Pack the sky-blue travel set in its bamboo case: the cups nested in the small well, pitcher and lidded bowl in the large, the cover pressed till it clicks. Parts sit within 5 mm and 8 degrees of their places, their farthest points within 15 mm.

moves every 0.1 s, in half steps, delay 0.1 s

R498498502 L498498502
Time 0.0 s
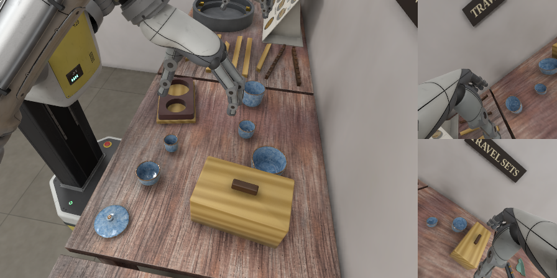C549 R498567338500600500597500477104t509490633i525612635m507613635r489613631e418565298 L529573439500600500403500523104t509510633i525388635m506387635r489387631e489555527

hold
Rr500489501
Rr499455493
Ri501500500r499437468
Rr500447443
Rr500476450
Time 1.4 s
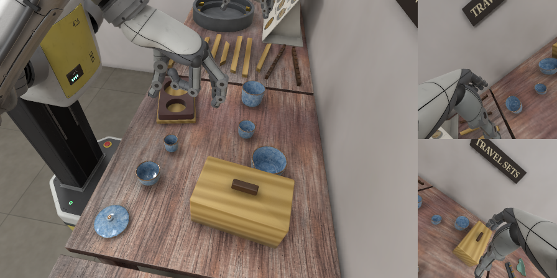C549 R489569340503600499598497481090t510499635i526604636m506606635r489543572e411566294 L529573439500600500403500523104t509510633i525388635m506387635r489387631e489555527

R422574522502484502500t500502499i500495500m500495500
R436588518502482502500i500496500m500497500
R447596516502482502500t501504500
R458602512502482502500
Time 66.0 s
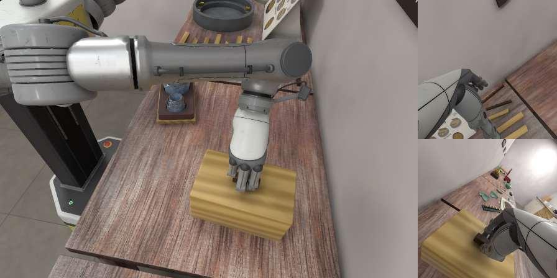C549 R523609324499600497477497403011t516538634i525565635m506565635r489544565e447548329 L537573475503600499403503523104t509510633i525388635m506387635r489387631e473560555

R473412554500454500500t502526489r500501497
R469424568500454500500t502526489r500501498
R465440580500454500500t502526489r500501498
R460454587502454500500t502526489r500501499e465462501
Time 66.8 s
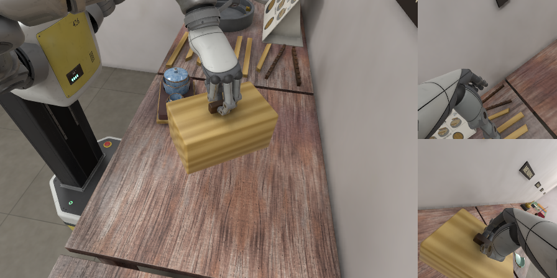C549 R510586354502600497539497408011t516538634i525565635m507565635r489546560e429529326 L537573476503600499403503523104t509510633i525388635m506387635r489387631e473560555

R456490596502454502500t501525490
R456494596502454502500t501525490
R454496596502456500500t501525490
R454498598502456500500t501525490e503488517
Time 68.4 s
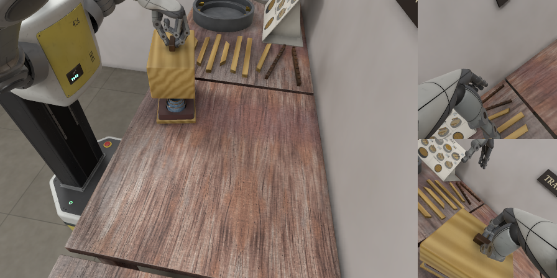C549 R478591426502600500600498504011t516537634i525565635m508564635r489546560e436523340 L537573476503600499403503523104t509510633i525388635m506387635r489387631e474560555

Rt501526490
Rt501526489m499486493
R498504500500500498500t500526489
R498524498500498498500t500526489
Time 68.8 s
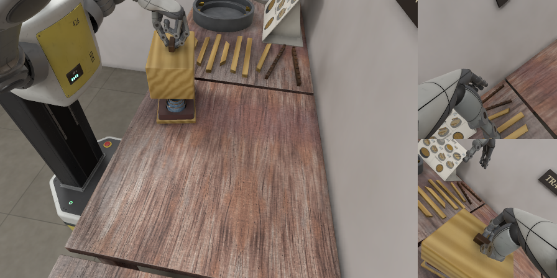C549 R478592426503600500600497505011t516537634i525565635m506564635r489546560e436523340 L537573476503600499403503523104t509510633i525388635m506387635r489387631e474560555

R498542498500496498500t500526489
R498552498t500525490
R498552500t500525490
R498548500t500525490e520514511
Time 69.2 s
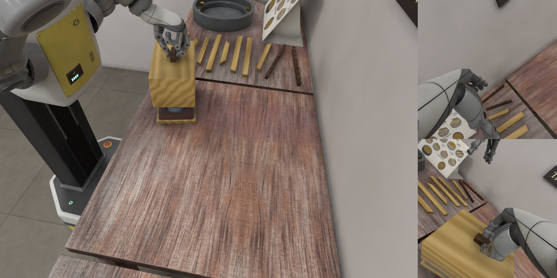C549 R478601426504600500600496507011t516537634i525565635m506564635r489546560e439526341 L537573476503600499403503523104t509510633i525388635m506387635r489387631e474560555

R496540499t500525490
R496534497t499525490
R496528497t499525490
R498522498t499525490
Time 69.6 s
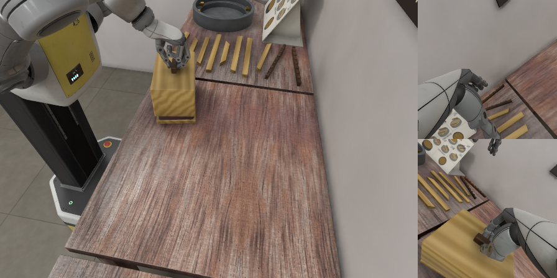C549 R478610426504600500600496507011t516537634i525565635m506564635r489546560e443529343 L537573476503600499403503523104t509510633i525388635m506387635r489387631e474560555

R498514500t499525490
R496506499t499525490
Rt499525490
Rt499525490
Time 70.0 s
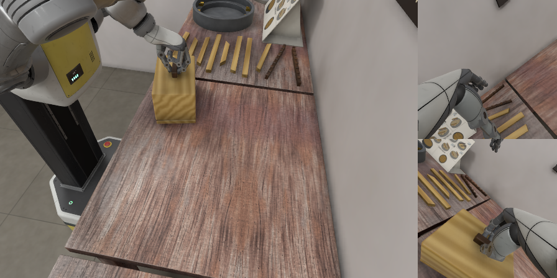C549 R478614426504600500600496507011t516537634i525565635m506564635r489546560e445531344 L537573476503600499403503523104t509510633i525388635m506387635r489387631e474560555

R498496498t498525490
R498500498t498525490
R498508500t498525490
R496514499t498525490
R498520498t498525490i499488496
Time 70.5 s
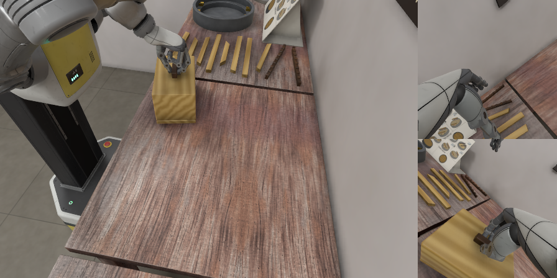C549 R478614426504600500600496507011t516537634i525565635m506564635r489546560e446531344 L537573476503600499403503523104t509510633i525388635m506387635r489387631e474560555

R498524498t498525490
R498526498t503526489i498487495m500487494
R498528498t503526489
R498528498t503526489
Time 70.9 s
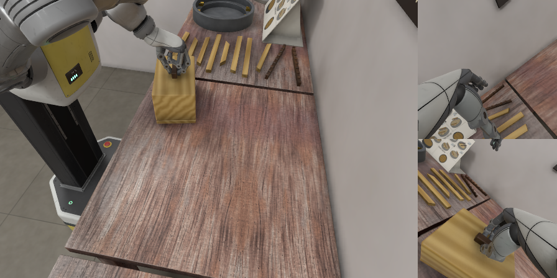C549 R478615426504600500600496507011t516537633i526565635m506564635r489546560e446532344 L536573476503600499403503523104t509510633i525388635m506387635r489387631e474560555

R498528498t503526490
R498528498498500500500t503526490
R498524498t503526490
R498516498t503526490
R498508498t503526490
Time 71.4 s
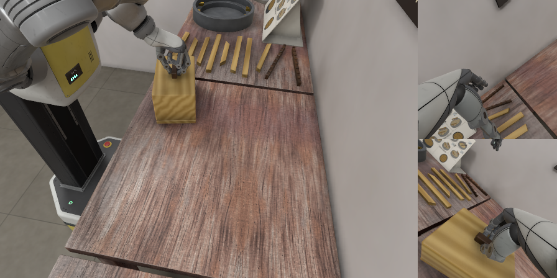C549 R478615426503600500600497507011t517538633i525565635m506564635r489546560e446532344 L536573476503600499403503523104t509510633i525388635m506387635r489387631e474560555

R498498498t503526490
R498492498t503526490
R498488500t503526489
R498488500t503527489
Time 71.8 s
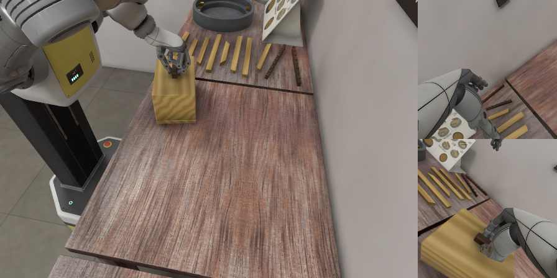C549 R478615426503600500600497507011t516537633i525565635m506564635r489546560e446532344 L537573476503600499403503523104t509510633i525388635m506387635r489387631e474560555

Rt503527489
R496490499t503527490
Rt503527489
Rt503527489
R496494497t502517494i499492497m500492496
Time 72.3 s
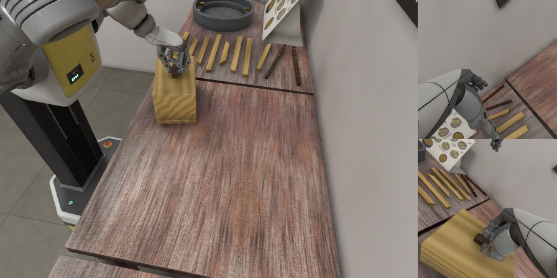C549 R478614426504600500600496507011t516537634i525565635m506564635r489546560e446531344 L537573476503600499403503523104t509510633i525388635m506387635r489387631e473560555

R496496497t500503499i500499499m500498499
R496498499t500499500i500501500m500501500
hold
Rt500499500i500501500m500501500
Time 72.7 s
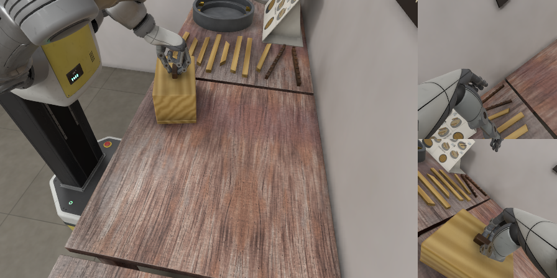C549 R478614426504600500600496507015t516536634i526566635m506566636r489546560e446531344 L537573476503600499403503523104t509510633i525388635m506387635r489387631e473560555

hold
Rt499496500i500504500m500504500
Rt499493500i500507500m500507500r500498504
R498490498t500497500i500503500m500502500r500499506
R498466498t499496500i500504500m500503500r500499506e483484493
R494438497t499495500i500505500m500505500r500499506
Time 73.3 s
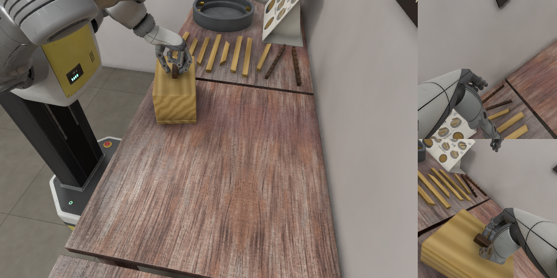C549 R478613426504600500600496507026t515530634i526572635m506572636r489545564e445531343 L537573476503600499403503523104t509510633i525388635m506387635r489387631e474560555

R486416496t499491500i500509500m501509500r500499505
R475412490t498490500i500509500m501510500
R460430482t499493500
R451454478r500500501
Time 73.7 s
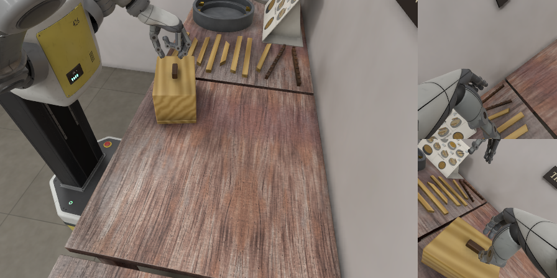C549 R476600425504600500600496507039t514524634i526579635m507578636r489544570e437525340 L537573476503600499403503523104t509510633i525388635m506387635r489387631e474560555

R454478481
R466492484
R483498491
R494498497
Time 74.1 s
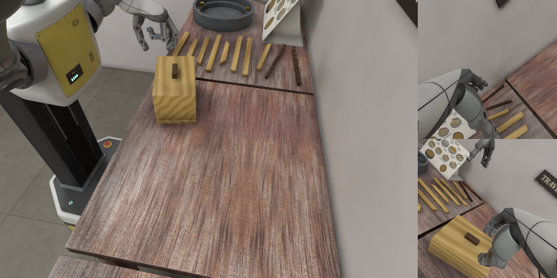C549 R467592421504600500600496507048t513519634i526583635m507583636r489544571e430522335 L537573476503600499403503523104t509510633i525388635m506387635r489387631e474560555

hold
hold
hold
hold
